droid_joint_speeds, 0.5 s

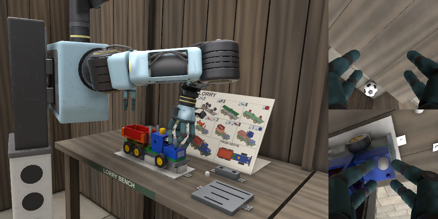R joints 102 47 -108 120 -77 82 -22, 352 -148 110, -21 -1 -98, 2 -100 0, 23, tips 18 -19 131, 19 20 131, -19 19 131, -19 -19 130. L joints 87 87 -83 128 -87 94 -73, 363 330 160, 0 0 -100, -41 -91 0, 70, tips 18 43 131, 19 -43 131, -19 -43 131, -19 43 131. Torso joints 650. Base. Camera -141 -899 389, 49 85 -18, 87 -49 4

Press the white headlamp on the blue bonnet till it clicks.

[0.06, 0.02, 0.06, 0.01, 0.08, 0.08, 0.00, 0.80, 0.000, 0.000, 0.000, 0.000, 0.000, 0.000, 0.000, 0.000, 0.000, 0.000, 0.000, 0.000, 0.00, 0.00, 0.00, 0.00, 0.00, 0.00, 0.00, 0.37, 0.000, 0.000, 0.000, 0.000, 0.000, 0.000, 0.000, 0.000, 0.000, 0.000, 0.000, 0.000, 0.000, 0.000, 0.000, 0.000]
